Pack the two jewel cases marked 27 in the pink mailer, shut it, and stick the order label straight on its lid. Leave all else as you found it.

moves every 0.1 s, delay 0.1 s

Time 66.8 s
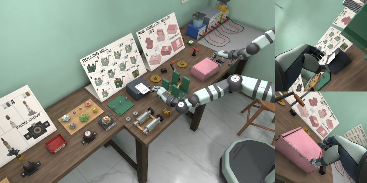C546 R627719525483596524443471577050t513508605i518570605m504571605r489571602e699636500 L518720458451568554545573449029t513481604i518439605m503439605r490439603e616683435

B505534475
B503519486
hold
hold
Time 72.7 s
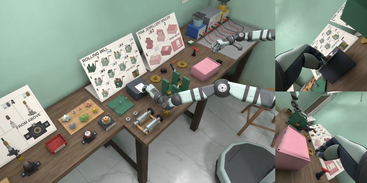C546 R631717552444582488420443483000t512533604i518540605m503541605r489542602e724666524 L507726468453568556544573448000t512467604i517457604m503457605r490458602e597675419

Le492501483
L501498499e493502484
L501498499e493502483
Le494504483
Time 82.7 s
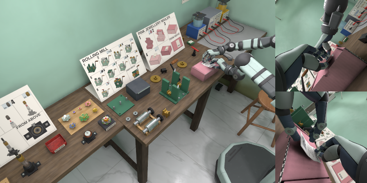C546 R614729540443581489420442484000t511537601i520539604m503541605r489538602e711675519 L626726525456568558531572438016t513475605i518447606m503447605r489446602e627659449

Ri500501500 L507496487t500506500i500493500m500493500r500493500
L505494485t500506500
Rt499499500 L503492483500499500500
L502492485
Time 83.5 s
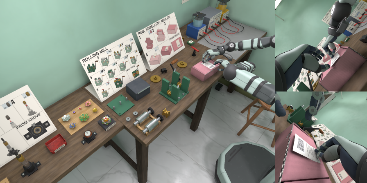C546 R614729540443581489420442484000t511536601i520539604m503540605r489538602e711675518 L629722516455569558532572439029t513482605i518440606m503440605r489439602e615670442

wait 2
Rt499500500i499500500
Rt500501500
Ri499499499 L501500499
Rt501502501i499498499
Ri499497499
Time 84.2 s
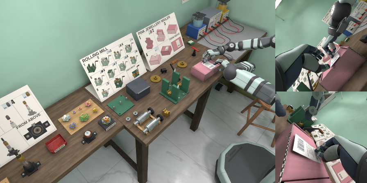C546 R614729540443581489420442484000t511537601i519539604m503541605r489538602e711675518 L629722517455569558532572439029t513482605i518440606m503440605r489439602e615670442

Rt501503501
hold
Ri498496498 L500499498
R501506497t502502500 L497497494499500499500
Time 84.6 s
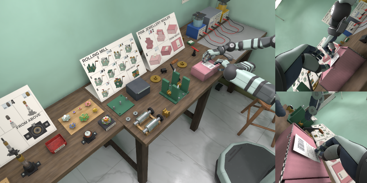C546 R614729541443581489420442484000t511539602i520540605m503542606r489538602e711675519 L629722517455568558532572439029t513482605i518440606m503440605r489439602e615670442

R502505495 L493495488498499497500
R505504492 L488492480496497495500e472520471
R507503489i498494498 L485489473495496493500e465535459
R508503488m501495498 L484487471495497492500e473542455
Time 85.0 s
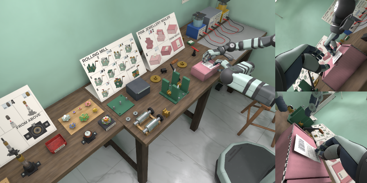C546 R615729539443581489420442484000t511539602i519541605m503543606r489538602e712671519 L626719511458574553537567436029t513482605i518440606m503440605r489439602e604679430

R509503488 L486487473496497493500e484549458
R510503489 L487488476496497494500e497557460
R510503489 L487488477496497495500e510562464
R509503489 L487489478496497495500e525565470
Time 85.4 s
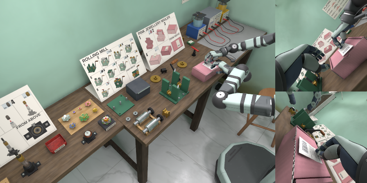C546 R618729535443581489420442484000t510539602i518541605m503542606r489538602e714667520 L620715500464581546547558433029t513482605i518440606m503440605r489439602e603705412

R509503489 L488491480496497495500e531556477
R509503489 L490493483497498496500e526538481
R510503489i500496498m500497498r500502500e507496503 L493493486498498497500e512520480
R510503488t503503500r500504500 L495495491e502507485
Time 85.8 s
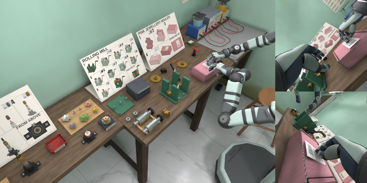C546 R621729531443582489420442484000t510539602i518541605m503542606r489538602e717663521 L615712492468586540553551432029t513482605i518440606m503440605r489439602e614724403

R510503488t503504499i499496498 L498497495e498500494
R508501490i499496498r500501500 L500498498500500500500e498498498
R507500492t503503499i499497499r500501500 Le498498499
R505495496t503499500i500501500m500500498r500503500
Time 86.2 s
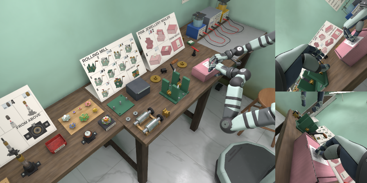C546 R624729527444582489420442484000t510539602i518539604m503543606r489541602e719660521 L614711490469587539554550432029t513482605i518440606m503440605r489439602e614724401

R504489498500501500500t503491501i500510502m500507499r500509500
R507481501500504499500t503486502i501514501m500512500r500514501
R514477504500507499500t502487502i501514501r500510500
R525474506500511498500i500510499m500507500r500506500
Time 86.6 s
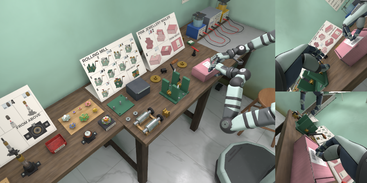C546 R627724527444582491419443487009t512529604i518548606m503551605r489552603e723652521 L614711491469587539554550432029t513482605i518440606m503440605r489439602e614724401

R534474509500515496500t500496500
R536475510500517496500
R535477510500516496500 L500499499
R527482507500513497500
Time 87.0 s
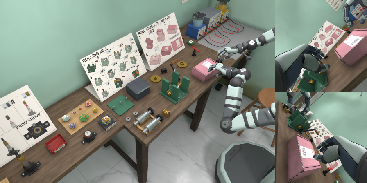C546 R641714531447585503415447505020t513523604i518556606m503556605r489556602e736637518 L614711490469587539554550432029t513482605i518440606m503440605r489439602e614724401

R518488504500509498500
R509495502
R503498500500501499500
hold
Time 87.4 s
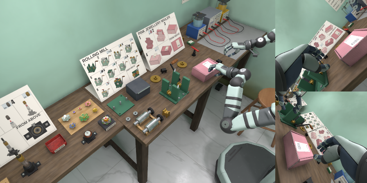C546 R647710534450586508415450514020t513523604i518556606m503556605r489556602e741632516 L614711490469587539554550432029t513482605i518440606m503440605r489439602e614724401

R500499499
hold
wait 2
R499500500
hold
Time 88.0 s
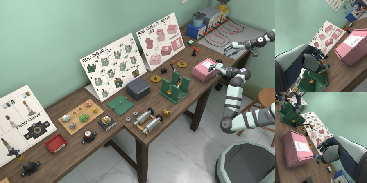C546 R647710534451587509415450515020t513523604i518556606m503556605r489556602e740632516 L614711491469587539554550432029t513482605i518440606m503440605r489439602e614724401

R500499499
hold
hold
R497501497500498500500t500503500i500496500m500497500r500496500
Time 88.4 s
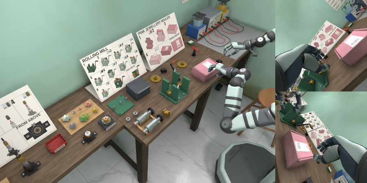C546 R647710534451587508415450515020t513523604i518556606m503556605r489556602e740632516 L614711491469587539554550432029t513482605i518440606m503440605r489439602e614724401

R493504496500496501500t500505500i500494500m500495500r500494500
R486508494500493502500i500494500r500494500
R480511492500491503500t500504500i500494500m500495500r500494500
R476513490500489503500t500504500i500494500m500495500r500494500
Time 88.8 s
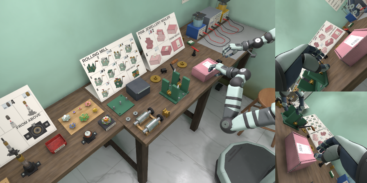C546 R641713532448585504415448507010t513528604i518549606m503551605r489549603e735637518 L614711491469587539554550432029t513482605i518440606m503440605r489439602e614724401

R475513489500488503500t500504500i500493500m500495500r500494500
R475513489500488503500t500504500i500494499m500495500r500495499
R476514490500488503500t500504500m500495500
R479515491500490503500t500504500
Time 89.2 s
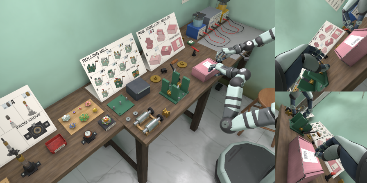C546 R630719527445583494417444492000t513532604i518542605m503544605r489543602e725647520 L614711491469587539554550432029t513482605i518440606m503440605r489439602e614724401

R483515493501492502500t500505500
R490515495501495501500t500504498i499497499m501499499
R496515497500497501500t501508497i499494498m501497499
R499514498t501504499i499496499m500498500
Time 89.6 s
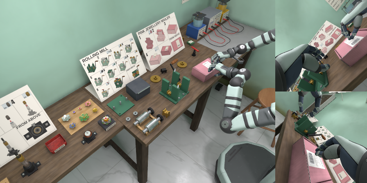C546 R625726525444582489419443485000t512535604i518542605m504542605r489542602e719656521 L614711490469587539554550432029t513482605i518440606m503440605r489439602e614724401

R500512499
R502509498t501504499
R503506497i500497499
R504506496t501505498i500495498m500499499
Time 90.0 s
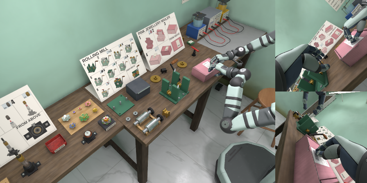C546 R625729525443581489420442484000t511537604i517543606m503542606r489542602e719659521 L614711490469587539554550432029t513482605i518440606m503440605r489439602e614724401

R504505495t502507497i500493497m501497498
R503503495
R502499497
R503493498t502500499i500501500m500501499r500504501
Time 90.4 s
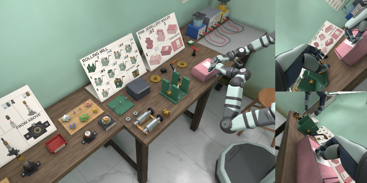C546 R626729524443582489420442484000t511538603i518541605m504542605r489542602e719658521 L614711490469587539554550432029t513482605i518440606m503440605r489439602e614724401

R504486500500502499500t501490501i501510502m499509501r500511501
R510479503500505499500t501485501i501513501m500513501r500514501
R517476506500508498500t501486501i501513500m500512500r501510499
R525475510500512497500i500510499m500508499r500506499
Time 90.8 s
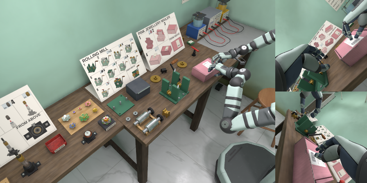C546 R630722525444583493418444490016t512524604i519551606m503554606r489555603e724650521 L614711491469587539554550432029t513482605i518440606m503440605r489439602e614724401

R532475514500515496500i499508500e531468496
R533476514500516496500m500502500e534470494
R531478513500515497500i499501499e529474492
R523484510500511497500e520480492
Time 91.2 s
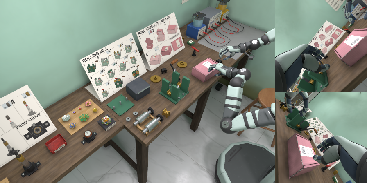C546 R643712532448586505415448509025t512520604i518558606m503558605r489558602e737636518 L614711491469587539554550432029t513482605i518440606m503440605r489439602e614725401

R515489506500507498500t500501500
R507495502500504499500
hold
hold
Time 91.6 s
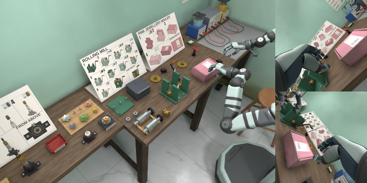C546 R647710534450586508415450515024t512521604i518557605m503558605r489558602e741633516 L614711491469587539554550432029t513482605i518440606m503440605r489439602e614725401

R500499499
hold
hold
hold
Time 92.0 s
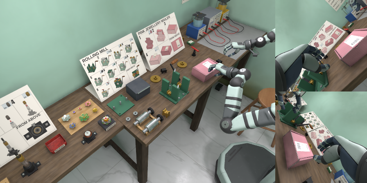C546 R647710534450586508415450515024t512521604i518557605m503558605r489558602e741633516 L614711491469587539554550432029t513482605i518440606m503440605r489439602e614725401

hold
hold
hold
hold
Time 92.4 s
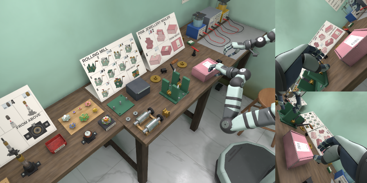C546 R647710534450586508415450515024t512521604i518557605m503558605r489558602e741633516 L614711491469587539554550432029t513482605i518440606m503440605r489439602e614725401

done
